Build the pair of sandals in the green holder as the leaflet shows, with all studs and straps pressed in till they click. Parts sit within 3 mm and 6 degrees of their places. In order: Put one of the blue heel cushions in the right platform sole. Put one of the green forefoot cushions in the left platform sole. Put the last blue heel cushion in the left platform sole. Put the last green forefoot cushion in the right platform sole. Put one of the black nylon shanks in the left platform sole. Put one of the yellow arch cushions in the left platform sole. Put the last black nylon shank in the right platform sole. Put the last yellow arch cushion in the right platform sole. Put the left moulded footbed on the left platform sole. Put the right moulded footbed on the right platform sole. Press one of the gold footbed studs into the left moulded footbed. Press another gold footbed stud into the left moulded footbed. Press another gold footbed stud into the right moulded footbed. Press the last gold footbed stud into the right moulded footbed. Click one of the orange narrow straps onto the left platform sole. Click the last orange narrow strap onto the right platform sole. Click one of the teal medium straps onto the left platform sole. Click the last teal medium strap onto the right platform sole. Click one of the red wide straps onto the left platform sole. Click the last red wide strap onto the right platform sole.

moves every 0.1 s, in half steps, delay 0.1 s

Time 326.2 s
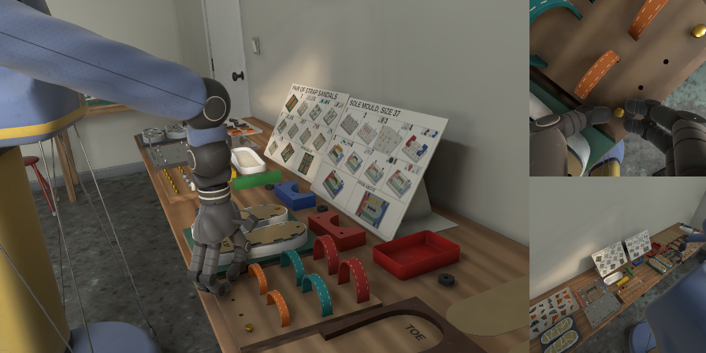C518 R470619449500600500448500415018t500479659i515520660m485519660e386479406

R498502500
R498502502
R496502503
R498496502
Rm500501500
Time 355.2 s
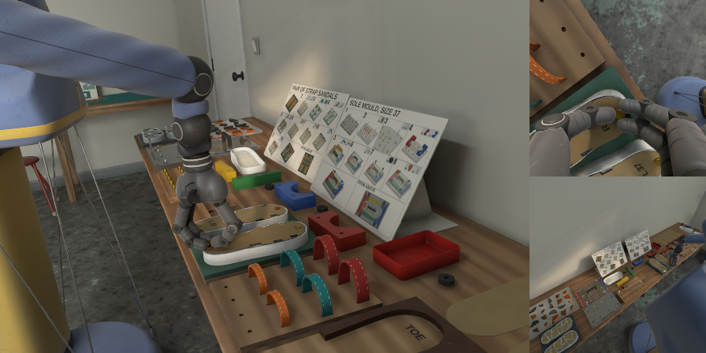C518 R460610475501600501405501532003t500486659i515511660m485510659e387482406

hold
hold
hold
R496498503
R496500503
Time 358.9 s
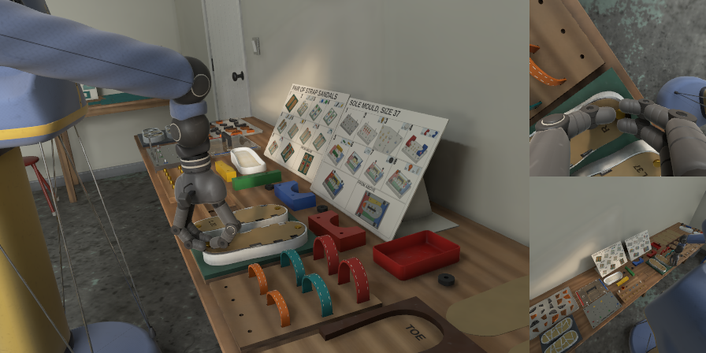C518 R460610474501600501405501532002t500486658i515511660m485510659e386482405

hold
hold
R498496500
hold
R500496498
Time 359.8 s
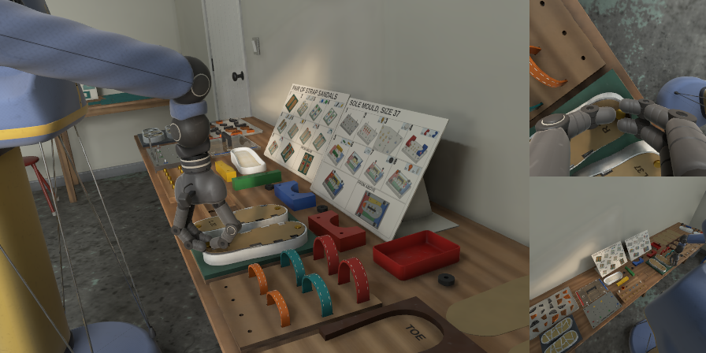C518 R460610473501600501405501532003t500486659i515511660m485510660e385482405

Rt500503499i500498499m500498500
R498500498
Rm500498499
R498496502i500498499m500497499
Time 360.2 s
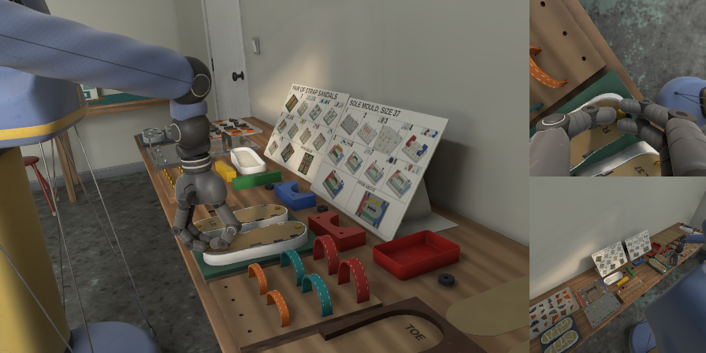C518 R460610473502600501405501532002t500486659i515511660m485510660e385482405

R498496500
hold
hold
hold
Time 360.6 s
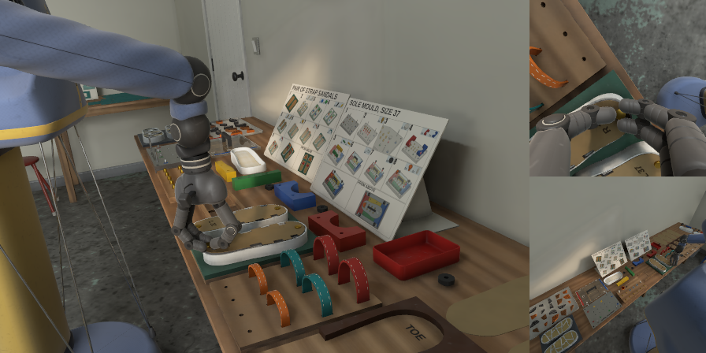C518 R460610473501600501405501532002t500486659i515511660m485510660e385482405

hold
R498488502
R497478507
R493476516
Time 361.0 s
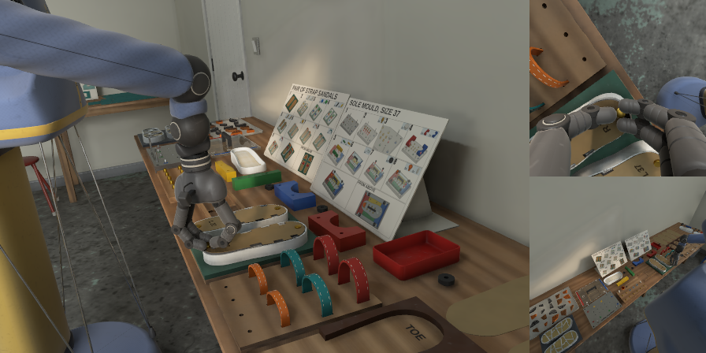C518 R460609473502600501405501532000t500487658i515510659m485509659e385482405

R488482521
R491490516
Ri500499500
hold
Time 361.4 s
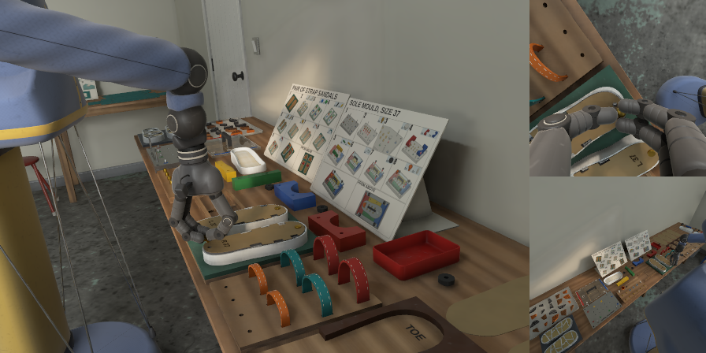C518 R459606476502600501405501532000t500488658i515510659m485508659e385482405

R498496500
Rt500501500
R498498498i500499499
R499500494
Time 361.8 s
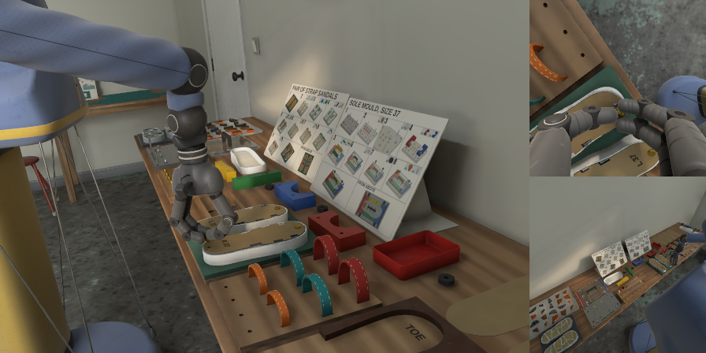C518 R459606476502600501405501532000t500489658i515509660m485508659e385482405

R500500490i500498499m500499500
R501500492
R499502496
R500504502i500499500
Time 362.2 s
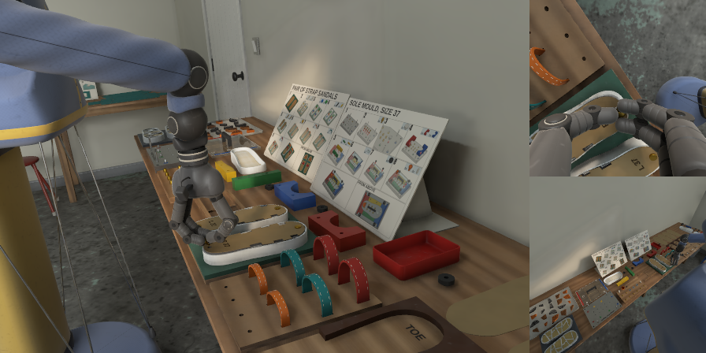C518 R459607473501600501405501532000t500489658i515509659m485507659e384482405

R501506504t500501500
R498504502500500498500
R498502502
R498502502
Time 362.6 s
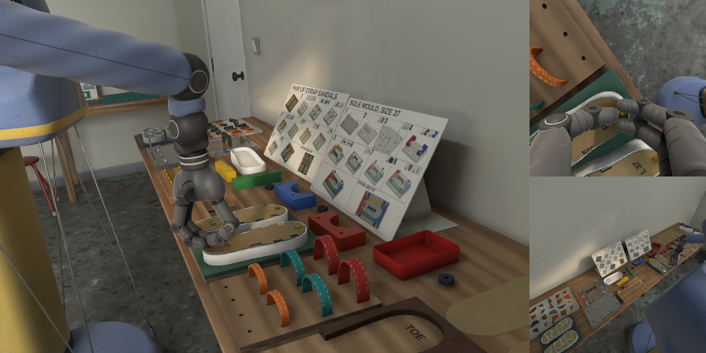C518 R459608473502600501405501532000t500490658i515508659m485507659e384482405

R498502502
R498496502
hold
hold
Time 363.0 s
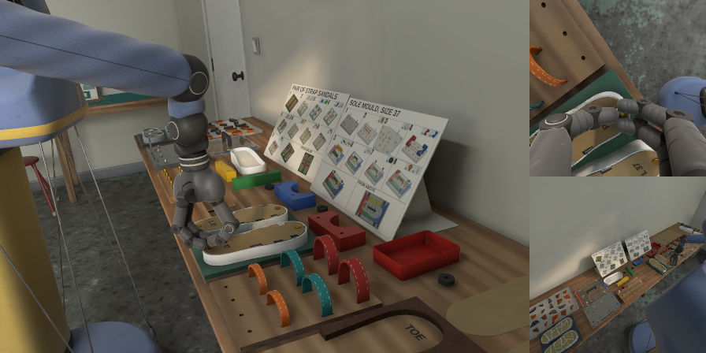C518 R460609474502600501405502532000t500490658i515508659m485507659e384483405

hold
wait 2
R505494507500506500500
R515492514500514500500
R517492515500524500500
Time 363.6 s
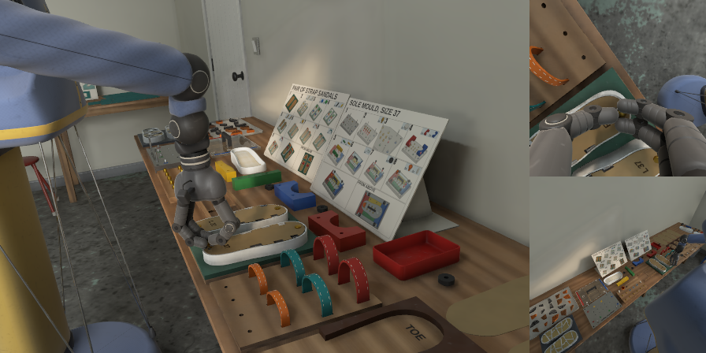C518 R460608474502600502406502535000t500490658i515508659m485507659e385482405

R514494512500534502500
R512496510500538502500
R512496510500540500500
R512496510500540500500i500499500m500499500
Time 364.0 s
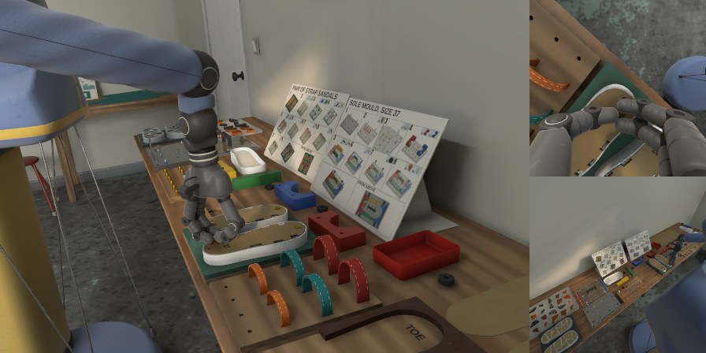C518 R464608477501600501418500557000t500490658i515508659m485507659e389483407

R512496510500538500500t500501500
R512498510500538500500
R510498510500538500500t500502499i500498499m500499500e513496506
R510496510500540500500e513496506
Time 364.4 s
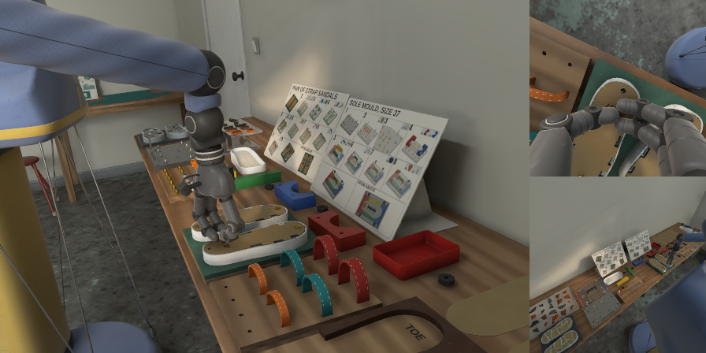C518 R467608478501600501437500578000t500490658i515508660m485506659e392484408

R512494510500540500500m500499500
R512496510500538500500
R512496510500538500500i500499500m500499500
R510498510500540500500
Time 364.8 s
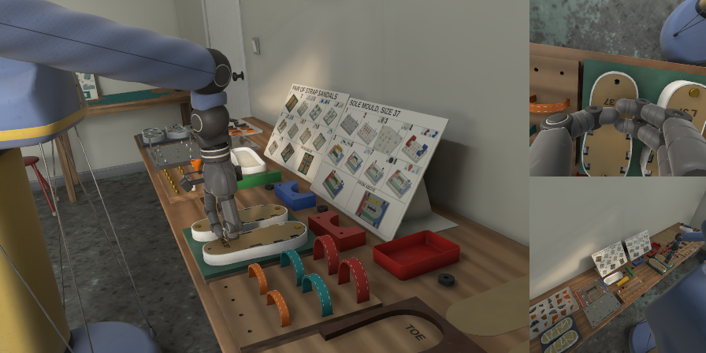C518 R470607480502600501462500593000t500491657i515506659m485506659e395484410

R510498510500540500500
R512498510500538500500t500501500m500499500
R512498510500538500500
R512500510500540500500
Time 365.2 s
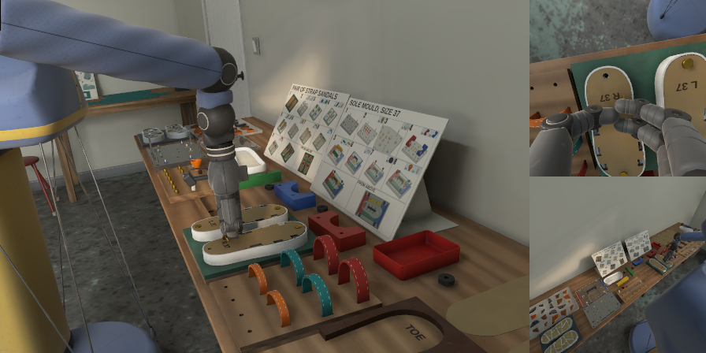C518 R472607482501600501491499600000t500491657i515505658m485505659e398485411

R510500510500538500500i500501501
R508504509500530500500e514504510
R507510507500524500500e512504508
Re507504505
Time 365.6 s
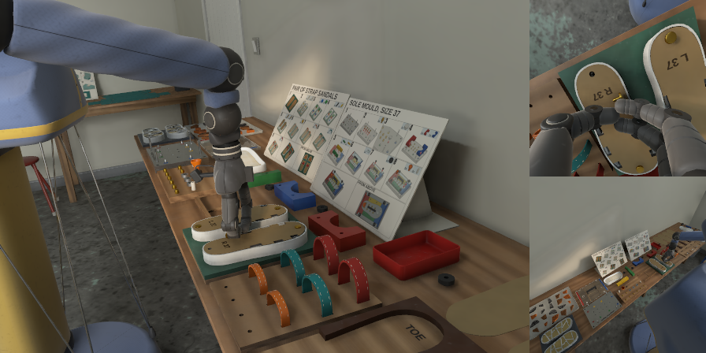C518 R475608483500600501516499599000t500491658i515505657m485505659e401486413

R498506502
R498498502500500498500
hold
hold
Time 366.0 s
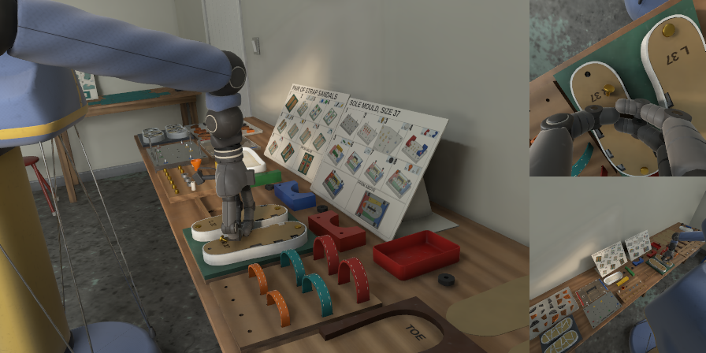C518 R475609484501600501520499598000t500491658i515506659m485505659e401486414

hold
R498494502
R498480502t500499500i500502500m500502500
R496466501500498500500t500492501i500509501m500509501
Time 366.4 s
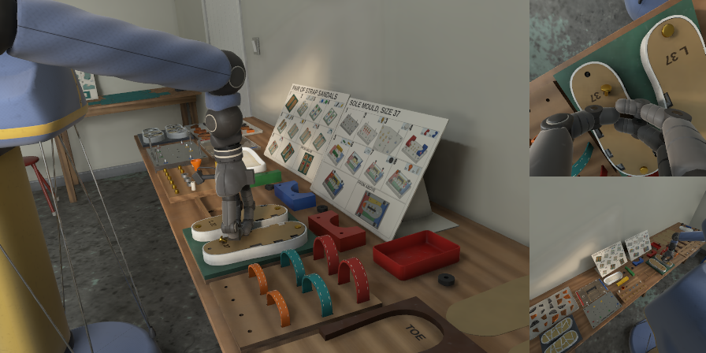C518 R475609484501600501520499598000t500491658i515506659m485505659e401486414

R490462500500488500500t500485502i500516501m500515500
R484468499500474500500t500485502i500516501m500516501
R484480499500452500500t500490500
R487490498498432500500t500496499m500506500e493492495
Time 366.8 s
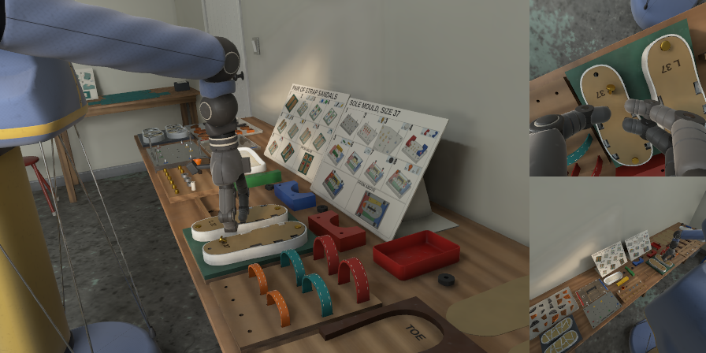C518 R473602483501600501506499600021t500477660i515521660m485520660e399484412

R490494500498424500500e498492498
R490494502498424500500e495494497
R488496502500424500500e493498497
R488496500500422500500e491500496
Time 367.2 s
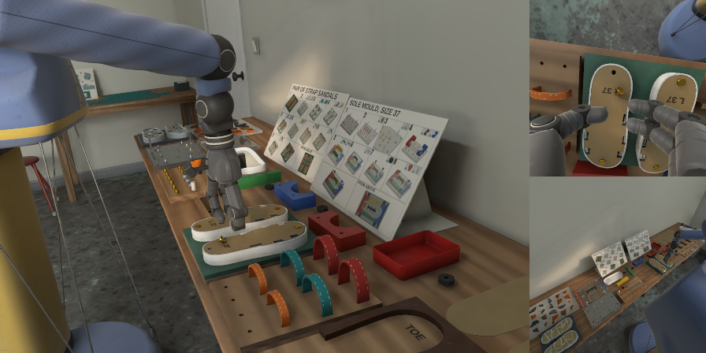C518 R471602483501600501453500588027t500474658i515524660m485524660e398482411

R487496498500422500500e491498496
R488498500498424498500e493496495
R490496500498424498500
R490496500498424500500
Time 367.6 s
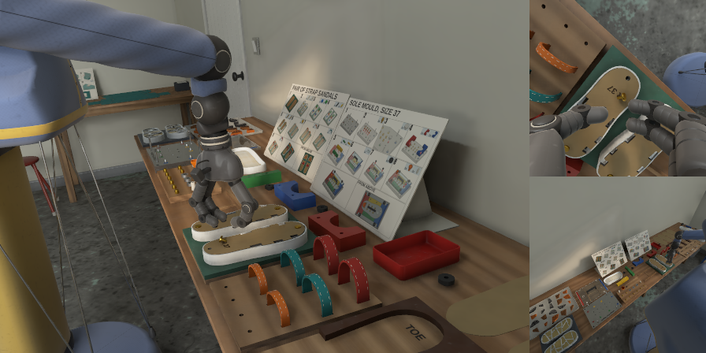C518 R469602483501600501413501549027t500474659i515524660m485524660e396481411

R488496500500424500500
R488498500500424500500
R488498500500424500500e493496497
R490496500500428500500e495490497
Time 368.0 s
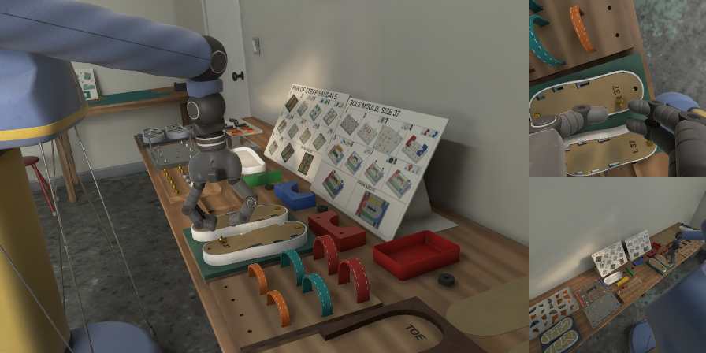C518 R467602482501600501400501494027t500474659i515524660m485524660e395481410

R492496501500438498500
R492498501498452498500
R492496501498466500500
R494498501500476500500
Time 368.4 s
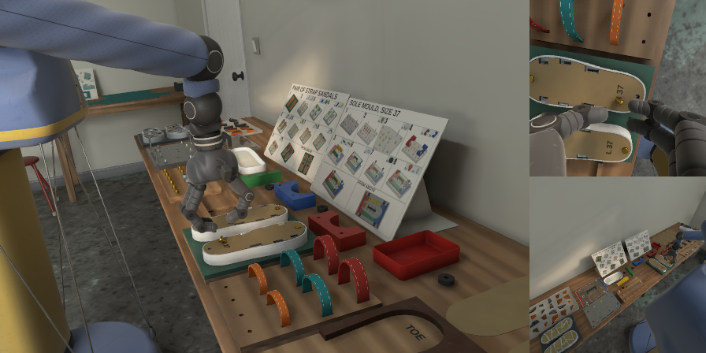C518 R466601482501600500411501454027t500474659i515524660m485524660e394480409

R496496501500480500500
R494496501500482500500
R494498503500482500500
R496498501500482500500
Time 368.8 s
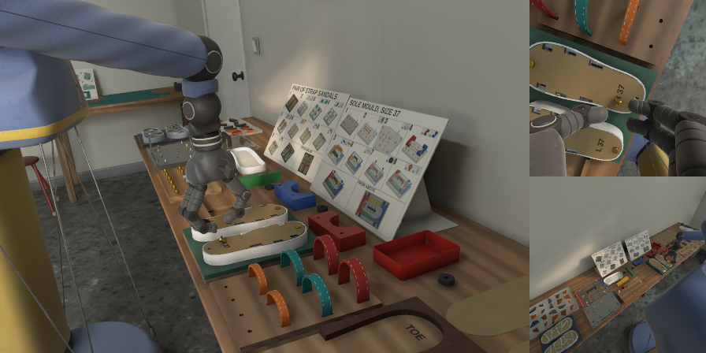C518 R465601482501600501419501441027t500474659i515524660m485524660e393480409

R496496501500482500500
R496496501500482500500
R494496503500482500500
R494498501500482500500
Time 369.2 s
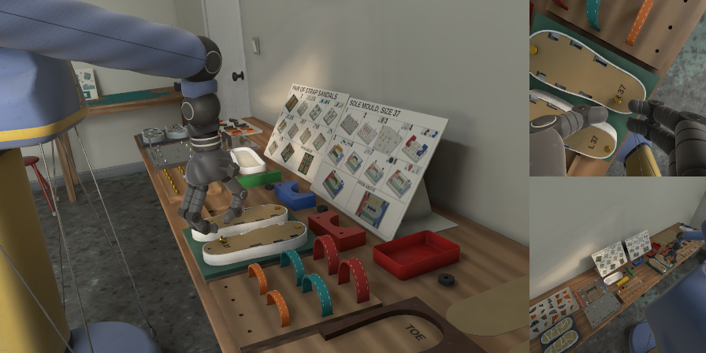C518 R465601482501600501428501430027t500474659i515524660m485524660e393480409

R496498501498482500500
R496496501498482500500
R496496503500480498500
R496496501500480498500
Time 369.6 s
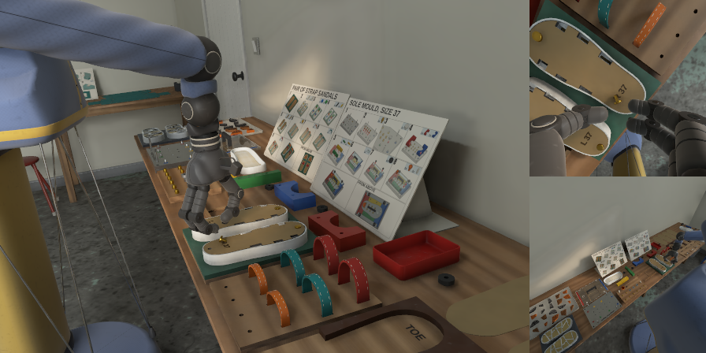C518 R464601482501600501439501421027t500474659i515524660m485524660e393480409

R496498501500482500500
R496496501500482500500e500492500
R496498501500482500500
R496496503500482500500
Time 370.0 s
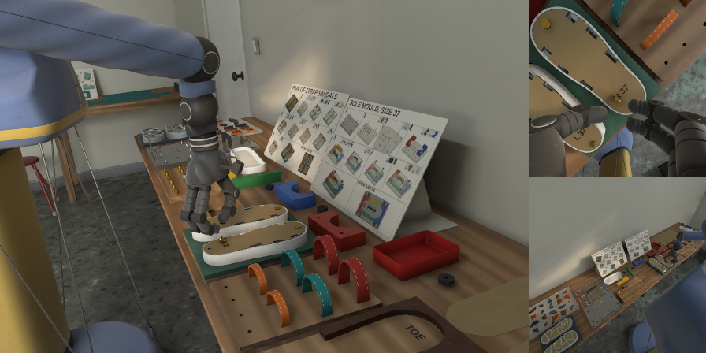C518 R464601481501600501450501413027t500474659i515524660m485524660e393479409

R494498503500482500500
R496496501500482500500
R496496501
hold
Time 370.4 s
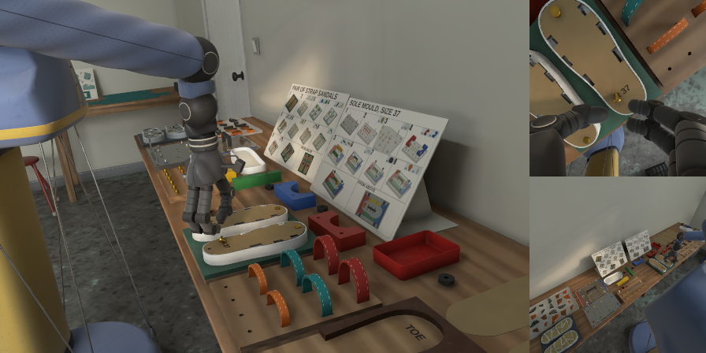C518 R463602481501600501462501408027t500474659i515524660m485524660e392479408

hold
hold
R496498503496500491500
R496498503493500483500
R494496503492500481500
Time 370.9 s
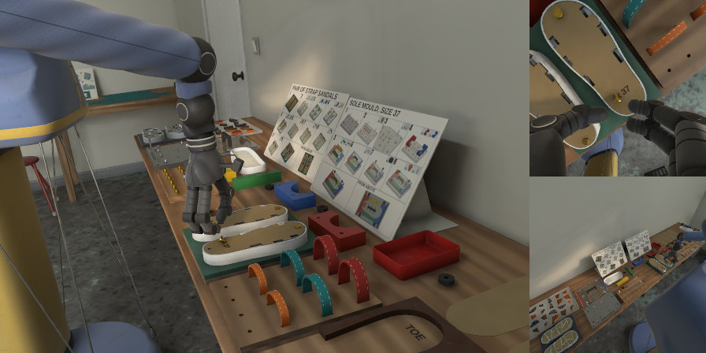C518 R463602481505600499462501408027t500474659i515524660m485524660e392479408

R496494503493500483500
R497496505496500489500
hold
R498508502
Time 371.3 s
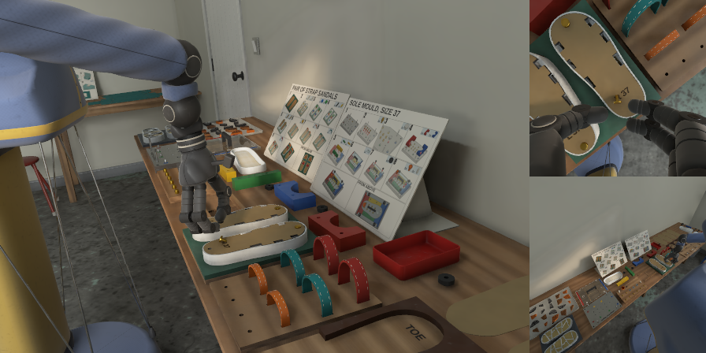C518 R463601482514599495462501407027t500474659i515524660m485524660e388479407

R498516500
hold
R496502503
hold
